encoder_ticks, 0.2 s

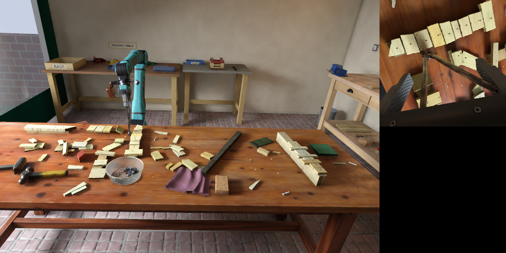R joints 2 -30 124 10 66 85, 428 23 985, 36 14 -92, 93 -1 37, 100. Base. Camera 1882 379 1543, -90 3 -44, 2 100 4
2068,1703,3454,2157,2797,3013,100,0,0,2048

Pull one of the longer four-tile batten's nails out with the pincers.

2066,1704,3477,2160,2762,3002,100,0,0,2048
